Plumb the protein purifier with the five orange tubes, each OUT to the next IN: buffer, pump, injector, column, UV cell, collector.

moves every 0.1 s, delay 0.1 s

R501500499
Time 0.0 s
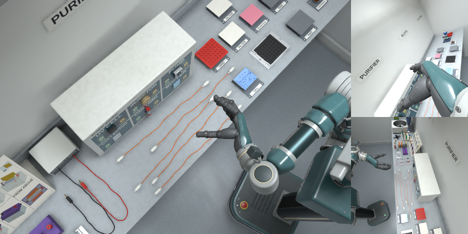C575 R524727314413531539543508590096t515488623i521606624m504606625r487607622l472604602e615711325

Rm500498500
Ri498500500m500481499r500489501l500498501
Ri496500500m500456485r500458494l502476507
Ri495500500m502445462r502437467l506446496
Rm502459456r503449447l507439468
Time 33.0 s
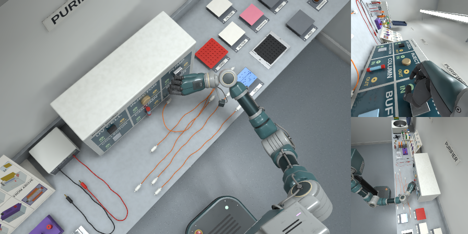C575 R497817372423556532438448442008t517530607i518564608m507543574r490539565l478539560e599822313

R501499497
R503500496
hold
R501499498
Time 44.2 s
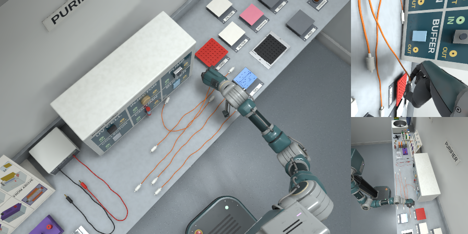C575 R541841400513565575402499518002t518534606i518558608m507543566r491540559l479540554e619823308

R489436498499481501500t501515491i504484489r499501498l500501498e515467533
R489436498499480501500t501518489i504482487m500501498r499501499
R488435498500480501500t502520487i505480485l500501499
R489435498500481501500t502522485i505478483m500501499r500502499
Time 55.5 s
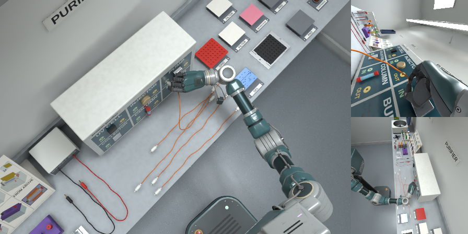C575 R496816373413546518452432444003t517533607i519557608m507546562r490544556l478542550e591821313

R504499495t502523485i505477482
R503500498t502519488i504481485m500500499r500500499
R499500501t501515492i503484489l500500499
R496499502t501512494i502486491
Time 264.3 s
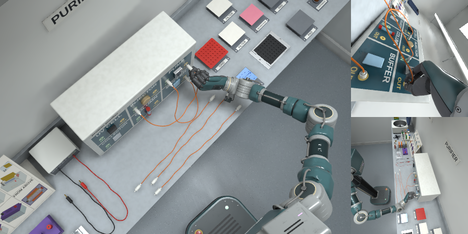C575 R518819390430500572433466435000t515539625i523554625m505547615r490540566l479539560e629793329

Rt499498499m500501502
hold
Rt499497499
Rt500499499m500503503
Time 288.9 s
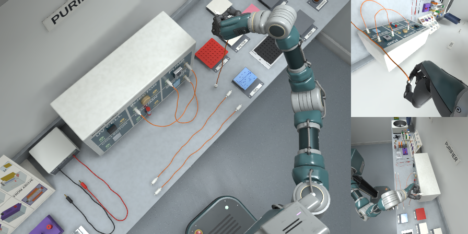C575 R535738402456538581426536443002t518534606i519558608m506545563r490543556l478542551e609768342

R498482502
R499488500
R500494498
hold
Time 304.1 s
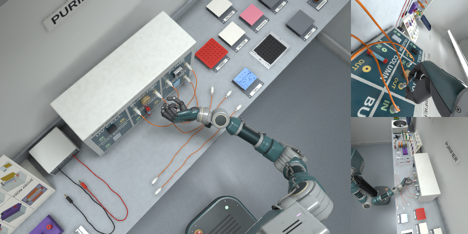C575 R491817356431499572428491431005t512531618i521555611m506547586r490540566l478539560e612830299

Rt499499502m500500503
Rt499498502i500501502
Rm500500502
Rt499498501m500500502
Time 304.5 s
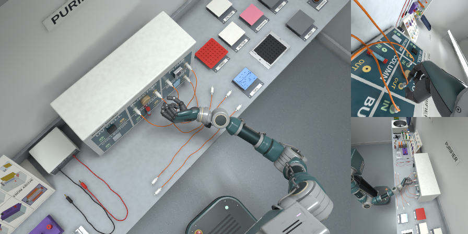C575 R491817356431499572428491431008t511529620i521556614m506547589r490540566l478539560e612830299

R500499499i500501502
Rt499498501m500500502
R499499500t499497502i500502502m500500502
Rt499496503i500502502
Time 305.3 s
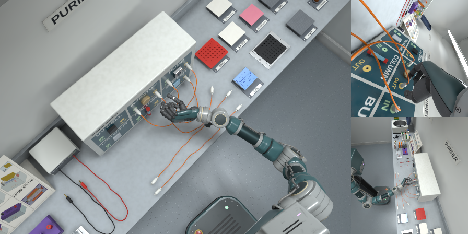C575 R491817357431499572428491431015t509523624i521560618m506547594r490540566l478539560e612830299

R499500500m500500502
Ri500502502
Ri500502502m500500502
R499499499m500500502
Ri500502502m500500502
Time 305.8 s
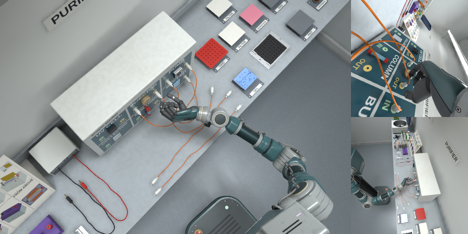C575 R491817357431499572428491431016t509523624i521562621m506547596r490540566l478539560e611830299

R499500499i500503502m500500502
Rm500500502
R500499500i500503501m500500502
Ri500503501m500500502
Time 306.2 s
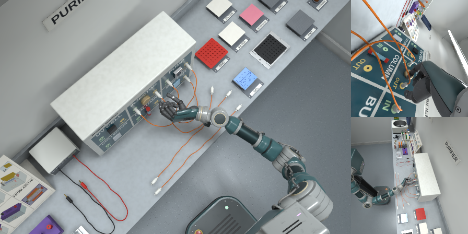C575 R490817358431499572428491431018t509523624i521566623m505547600r490540566l478539560e611831299

R499499499m500500502
Ri500502501m500500502
Ri500502501m500500502
Rm500500502
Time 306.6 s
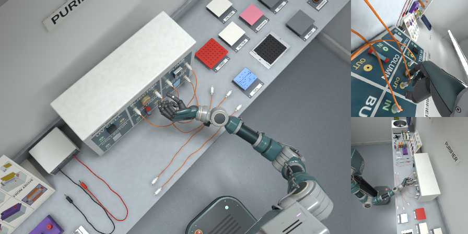C575 R490817358431499572428491431020t509523624i521569624m505547602r490540566l478539560e611830299

Ri500502501m500501502
Rm500501502
Rm500501502
Rm500500502
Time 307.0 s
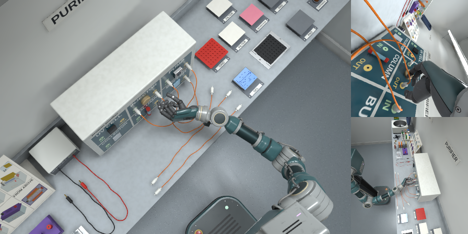C575 R490817358431499572428491431021t509524624i521571625m505548606r490540566l478539560e611830299

Rm500500502
Rm500500502
Rm500501502
Rm500501502
Rm500501502
Rt501507501i501497501m500496500
Rt500506501m500496500
Rt500507501i501497501
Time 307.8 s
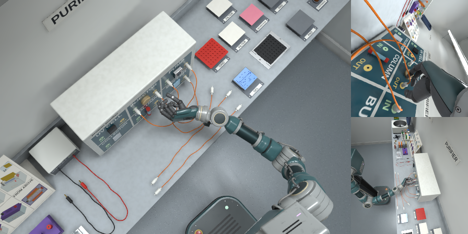C575 R490817358431499572428491431015t509528625i522569626m505546609r490540566l478539560e611830299

Rt501509499i500497500m500498501
Rt502509499i500497500
Ri500497500m500500502
Ri500497500m500501502
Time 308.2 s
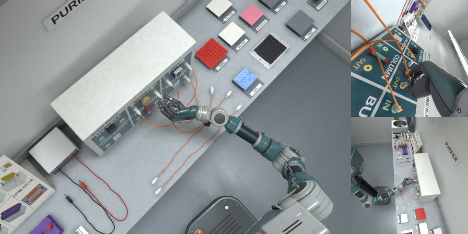C575 R490817358431499572428491431005t510535624i522566626m505545611r490540566l478539560e611830299

Ri500497500m500501502
Ri500497500m500500502
Ri500497500m500500502
Ri500497500m500500502
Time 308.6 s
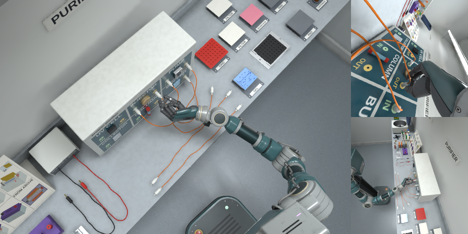C575 R490817358431499572428491431003t511536625i522562627m505546613r490540566l478539560e611830299

Rt500503499i500497500m500501502
Ri500496499m500501502
R500499499i499495499m500501502
Ri499495499
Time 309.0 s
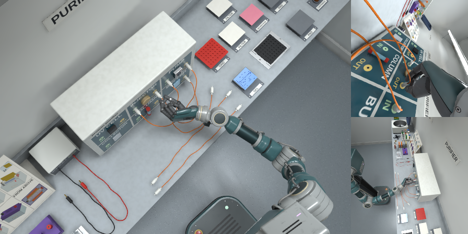C575 R490817358431499572428491431001t511536624i521558626m505547615r490540566l478539560e611830299

Rm500501502
R499500499
Rm499501502
R499499499
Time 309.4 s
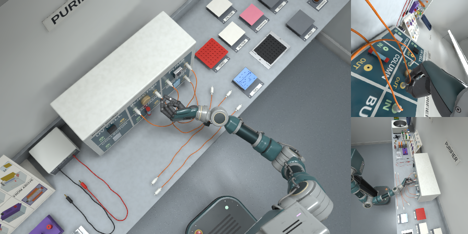C575 R490817358431499572428491431000t511537624i521554625m505548617r490540566l478539560e610831299

Rm500501502
R499499499m500501502
hold
Rm500501502
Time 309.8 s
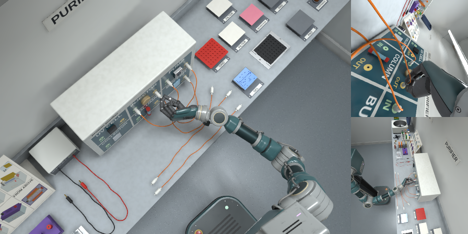C575 R490817358431499572428491431000t511538624i521554625m504550620r490540566l478539560e610830299

Rm500501502
R499499499m500501502
Rm500502502
Rm500502502
R500500499m500502502
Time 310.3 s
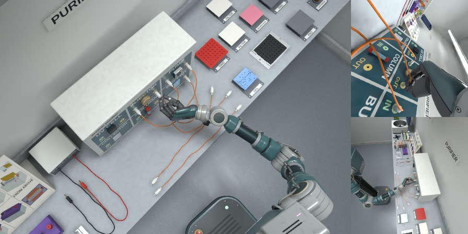C575 R490817359431499572428491431000t511538624i521554625m504551622r490540566l478539560e610830300

Rm500502502
hold
Ri501500500m499502502
Rm499503502
Rm499503502
Rm500501500
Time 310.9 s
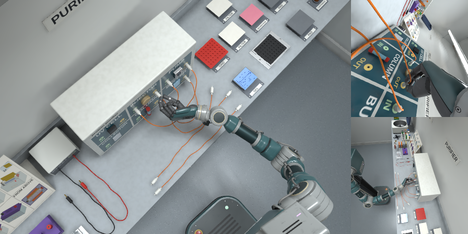C575 R490817359431499572428491431001t511538624i522554625m503555626r490540566l478539560e610830300

Ri499500500m500499500
Rm501499499
hold
R498499500
R497499501
R496498502m499500501
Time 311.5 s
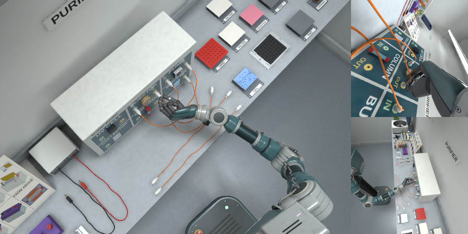C575 R489817359431499572428491431001t511538624i521554625m504554624r490540566l478539560e609830300

R496498503m499501502
R495499504m498504504
R494499505t502501500m499507505
Rt503503500m499510506
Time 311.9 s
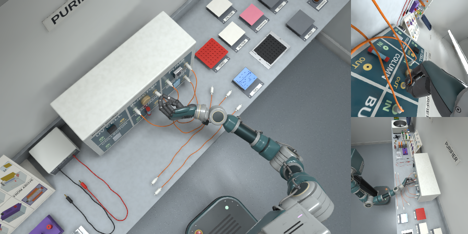C575 R489817359430499572429491431000t510537624i521554625m504550623r490540566l478539560e608830300

Rt505505500m500514507
Rt506506500m501517507
Rt506507499m502520507
hold
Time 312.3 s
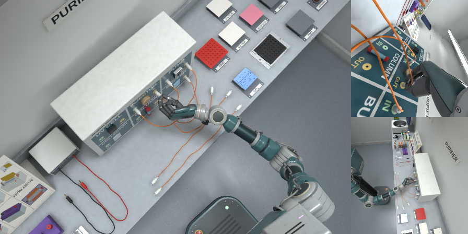C575 R489817359430499572429491431000t514539625i521554625m504551623r490540566l478539560e608830300

Rt500497500m499501502
Ri500497499m498498502
Ri500496498m498495502
Rt499497500i500498499m498498502
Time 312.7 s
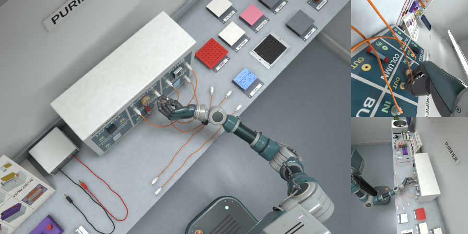C575 R488817359430499572429491430000t516539624i521554625m504551623r490540566l478539560e607830300

Ri500501501m498505505
Rt499501499i500502501m498514507
Rt499503499m500519509
Rt499505499m501519508
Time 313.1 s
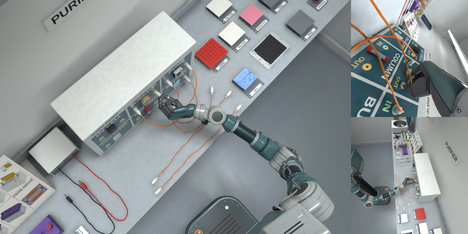C575 R488817359430499572428491431000t516536625i521554625m504546622r490540566l478539560e607830300

R495500503t498505500m503519508
R493500503
R492500503
R491500504
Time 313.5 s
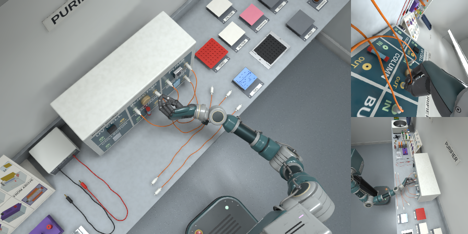C575 R488816359431499572428491431000t516540625i521555625m506551623r490540566l478539560e607830300

R491501506
R491501508t498498500m498503502
R491502509t498496499m497505504
Rt498495499i500499500m496508505
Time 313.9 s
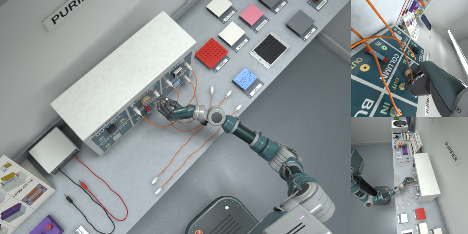C575 R487816358430499572429491430000t514539625i521554625m505551622r490540566l478539560e606830300

Rt499496498m495509506
Rt500499499m496513507
R495499505t501502500m498518508
hold
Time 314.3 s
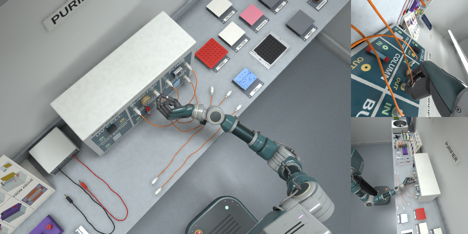C575 R486817359431499572428491431001t513535623i521554625m503548621r490540566l478539560e606830301

hold
hold
hold
R501498496t501467501i495536501m502490479
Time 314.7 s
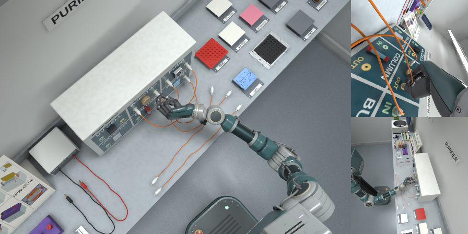C575 R487817360431499572428491431000t514536624i521554625m504550621r490540566l478539560e606830301

R510496488i494534497m502494453e520497500
R525491478499501499500i495525493e537494499
R539485471498502499500i497502485e546495490
R549487478494507498500i500492484e538504472
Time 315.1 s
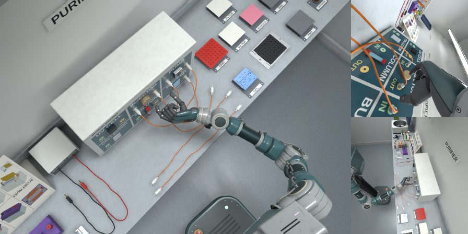C575 R496814352432501573427491432044t515504625i515584619m506543575r490540566l478539560e619829299

R552495493490512496500i501490489e524513459
R552505510487516493500i502490495e511515456
R551513522485519492500e500513462
R548520530483520491500t500509497i500499499m500500499r500500499l501500499e492511471
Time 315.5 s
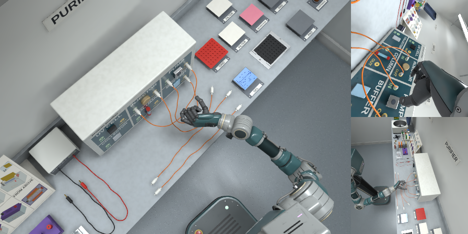C575 R519816355450521584414488451040t515503625i517571608m506544574r490540566l478539560e626834282

R545524533483521491500t500504494i500499500m501500500r500501500l501500500e486510481
R540528536483521491500t500505491i500497500e480508491
R534533538483521491500t501507484e475507500
R525540538483520491500t501511487e470505505
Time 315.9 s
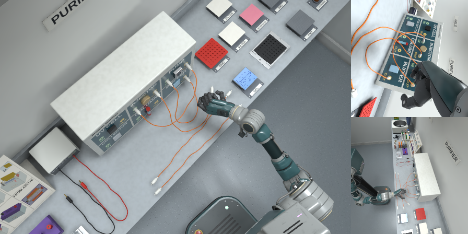C575 R538829371480547586402491482029t515512615i517569608m507544574r490541566l479539560e618837277

R517546535484519492500t501510492e467504508
R507549527488515493500t501509498e470503506
R499549519492510495500t501504499e475502504
R496540512495505497500e483501502
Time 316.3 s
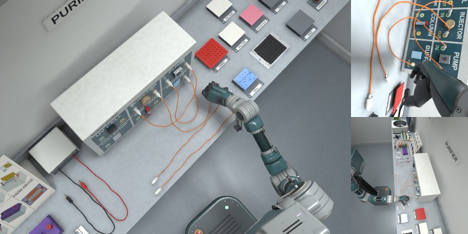C575 R543847383502562578400498504018t517523607i517568608m507544574r490541566l479539560e609839280

R497530506498502499500t500503500e492500502
R498517502t500502500i501496499m499500499r500500499l500500499
Rt500500501i500499500m499500500r500499500l499500500
Rt500501500i500499500l499500500
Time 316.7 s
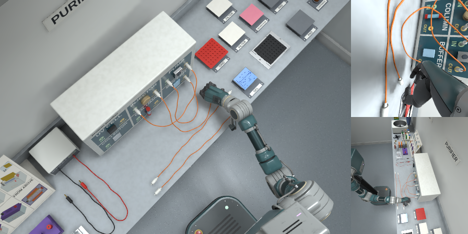C575 R542858386505564576400500507014t517525606i518566607m506544574r490540566l479539559e605839280

Ri499502501l500500501
Ri500501500l501500500
Ri500501500
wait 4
R500499500
hold
hold
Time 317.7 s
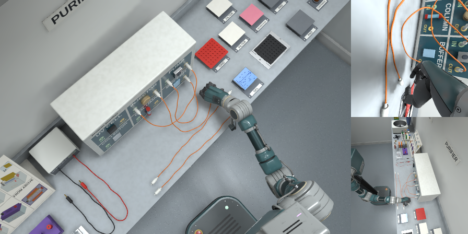C575 R542858386505565576400500507014t517526606i517568608m506544574r490540566l479539560e604839280

hold
R501508499
R502515499501499501500
R502517499
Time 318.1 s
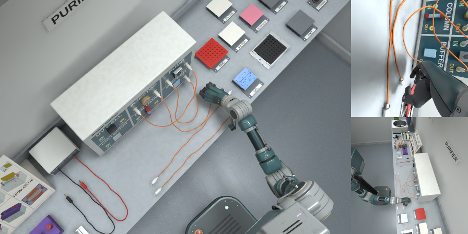C575 R542862387504564576400499506014t517526606i517568608m506544574r490540566l479539560e606839280

R501513499
R500508499
hold
hold
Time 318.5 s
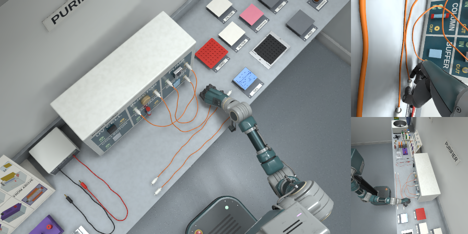C575 R543866387504564577400499506014t517526606i517568608m506544574r490540566l479539560e606839280

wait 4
Rt501505500i501495500
hold
Ri500495500
Rt500502500i500495500
Ri500495500
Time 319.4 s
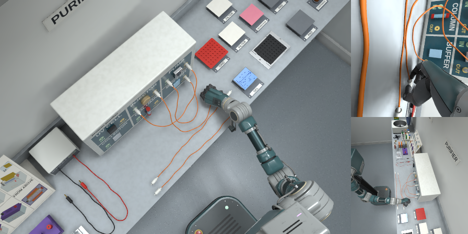C575 R543866387504564577400499506007t518531606i518563608m506544574r490540566l479539560e607839280

Rt500502500i501495500
Rt500503500i501495500
Ri500499500
Rt500502498i500497498r500501499
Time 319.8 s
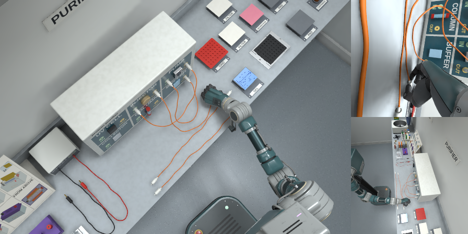C575 R543865387504564577400499506003t517533607i519558608m506544574r490540566l479539560e606839280

Rt501505496i501494495m500500497r500500497l500500498
Rt501506496i501492495
Rt501503499i501495498m500500497r500500497l501500497
Rt500502499i501496498m500500497r500500497
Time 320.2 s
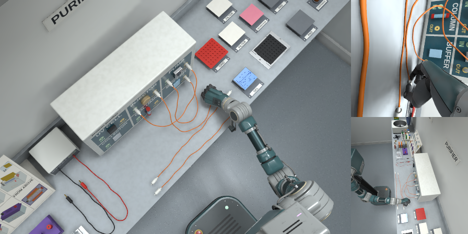C575 R543866387504564577400499506002t518534606i518558608m506544571r490540564l479539558e606839280

Rm500500497r500500497l501501497
Rm500500497r500500497
Rm500500497r500500497l500500498
Rm501500497l500500498
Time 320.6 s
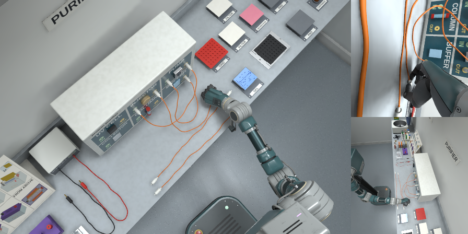C575 R543865387504564577400499506002t518534606i519558608m506544568r491540560l479540554e606839280

hold
Rm500501498r499501499
Rm500501498l500501499
hold
Rr500501499l500501499
hold
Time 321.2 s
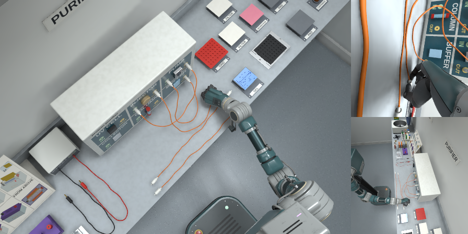C575 R543865387504564577400499506003t518534606i519558608m507545564r490541557l478541552e606839280

hold
R500489498t500505497i501493496m500500501r500502500
R500477496t501509495i502490494
R501466487501498497500t500510495i502489494m500500499r500501499e502501497
R501460475502495494500t500511494i502487493e506501493
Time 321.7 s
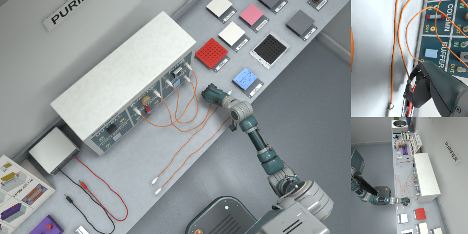C575 R543857385504563577400501505003t518534606i519558608m507545564r490543557l479541552e607839279

R499460461503492491500t500513494i502486492l500501499e512501490
R496464451504489487500t502515492i502484490r499501499e516500490
R491470445505487485500t503518490i501482487e514500491
R484476444505486484500t504520488i503480485e508500493
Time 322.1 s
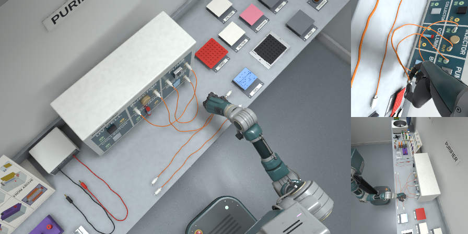C575 R542843368503559581401515493002t517534606i520558608m507545563r490543556l478542551e611839276

R474485445505485484500t504523486i505478483e497501496
R466492447505486484500t504525483i506476481e488502498
R461496449505487485500e487500510
R459498451505487485500t502524484i505478483e484499515
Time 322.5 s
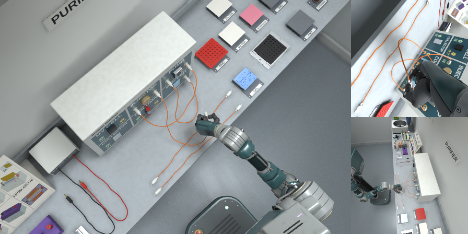C575 R528837343498551586413541474002t519534607i518557608m507545563r490543556l478542551e609840274

R457501454505487485500t501520487i504481486m500501499r500500499e475499517
R454504457505487485500t502522485i505479484e469495525
R449508465505486485500t501520488i504481487e464490535
R446512475505486485500t501522485i504479484e458484539
